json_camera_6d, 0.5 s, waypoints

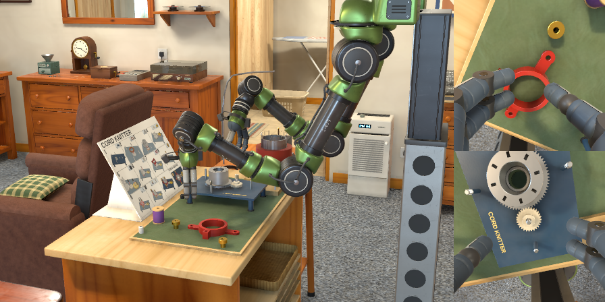R 29 4 2165, -9 95 31, 48 -24 84, 70, tips 0 -44 145, 12 43 147, -12 43 146. L -115 127 1905, 2 96 28, -9 -28 96, 27, tips 0 23 145, 12 -22 147, -12 -21 146. Base. Camera 795, -1 -96 -28
{"right": {"position": [0.029, 0.004, 2.165], "rotation": [-0.873, -0.223, 0.433, 0.480, -0.238, 0.844], "gripper": 0.070, "thumb": [0.000, -0.044, 0.145], "index": [0.012, 0.043, 0.147], "middle": [-0.012, 0.043, 0.146]}, "left": {"position": [-0.115, 0.127, 1.905], "rotation": [-0.996, 0.040, -0.081, -0.089, -0.277, 0.957], "gripper": 0.027, "thumb": [0.000, 0.023, 0.145], "index": [0.012, -0.022, 0.147], "middle": [-0.012, -0.021, 0.146]}, "base": [0.000, 0.000, 0.000]}

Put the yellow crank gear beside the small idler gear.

{"right": {"position": [0.015, -0.003, 2.210], "rotation": [-0.701, -0.511, -0.498, -0.205, -0.524, 0.827], "gripper": 0.082, "thumb": [0.000, -0.050, 0.145], "index": [0.012, 0.049, 0.147], "middle": [-0.012, 0.049, 0.146]}, "left": {"position": [-0.113, 0.126, 1.905], "rotation": [-0.996, 0.039, -0.082, -0.089, -0.276, 0.957], "gripper": 0.028, "thumb": [0.000, 0.023, 0.145], "index": [0.012, -0.022, 0.146], "middle": [-0.012, -0.022, 0.146]}, "base": [0.000, 0.000, 0.000]}
